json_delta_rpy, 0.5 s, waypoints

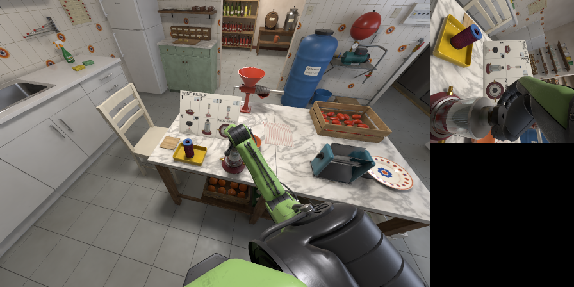R 548 -366 1020, 7 -55 -83, 99 13 0, 38, tips 16 20 125, 24 73 126, 6 73 126, -10 40 66. Base. Camera 121 -35 1566, 61 -30 -74, -44 -90 0

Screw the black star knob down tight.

{"arm": {"position": {"x": 1.6, "y": -2.0, "z": 0.3}, "rotation": {"roll": 21.4, "pitch": 2.2, "yaw": -31.6}, "grip": 0.22, "thumb": {"thumb_x": 0.4, "thumb_y": 13.7, "thumb_z": -2.2}, "index": {"index_x": -1.2, "index_y": -8.5, "index_z": -1.4}, "middle": {"middle_x": 0.0, "middle_y": -5.9, "middle_z": -1.9}, "ring": {"ring_x": 0.0, "ring_y": 0.1, "ring_z": -4.7}}}
